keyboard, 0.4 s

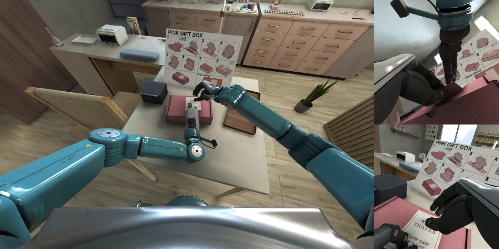R 43 436 463, -55 82 19, -2 -24 97, 16, tips 15 32 124, 21 63 125, 4 63 125. L 31 451 391, 6 50 86, 18 85 -50, 0, tips 15 -39 124, 21 -49 125, 4 -51 124. Base. Head 0 56. Camera 1321, 0 83 56, 100 0 0

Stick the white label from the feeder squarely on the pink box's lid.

R> a4 f22 s1 L> a1 f1 s1
